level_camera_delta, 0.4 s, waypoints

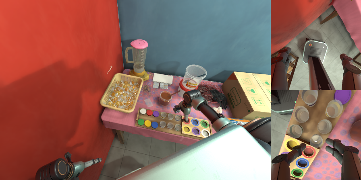R 313 786 388, 0 100 0, -30 0 95, 52, tips 0 -35 145, 12 34 146, -12 34 146. L -249 733 63, 15 98 12, 83 -19 52, 126, tips 0 75 145, 12 -74 147, -12 -74 147. Base. Camera 863, 0 79 62, 100 0 0

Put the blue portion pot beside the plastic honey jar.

R499531500500500500495t500504500i500496500m500496500 L500500500 B500500500
